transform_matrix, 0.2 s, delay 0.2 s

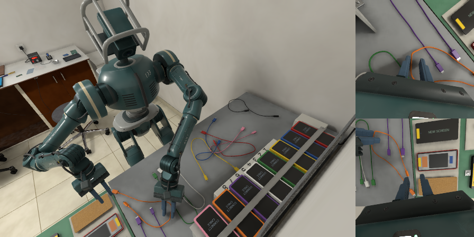R 381 -345 127, 34 6 -94, 15 -99 0, 28. L 546 -182 22, 33 -41 -85, -79 -62 -1, 24. Base. Camera 834 -258 766, -63 40 -66, 61 79 -10
right matrix: 0.929 0.153 0.336 0.381 0.142 -0.988 0.056 -0.345 0.341 -0.005 -0.940 0.127; gripper: 0.028
left matrix: 0.522 -0.786 0.333 0.546 -0.668 -0.619 -0.414 -0.182 0.531 -0.006 -0.847 0.022; gripper: 0.024
base: 0.000 0.000 0.000

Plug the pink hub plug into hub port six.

right matrix: 0.929 0.153 0.336 0.381 0.142 -0.988 0.056 -0.345 0.341 -0.004 -0.940 0.127
left matrix: 0.522 -0.786 0.332 0.543 -0.668 -0.619 -0.414 -0.180 0.531 -0.006 -0.848 0.035
